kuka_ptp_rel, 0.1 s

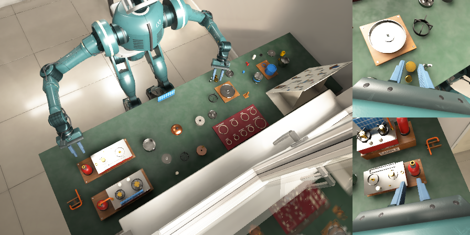R joints -6 72 20 90 -105 68 -5, 470 -579 133, 58 -1 -82, -2 -100 -1, 29. L joints -16 53 15 118 -110 72 -24, 400 355 32, 43 -34 -84, -61 -79 0, 36. Torso joints 316. Base. Camera 915 -411 1299, -29 28 -92, 52 85 9

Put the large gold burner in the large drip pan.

L: PTP_REL {A1 0.36, A2 -0.13, A3 -0.63, A4 -0.20, A5 -0.34, A6 -0.22, A7 0.06}
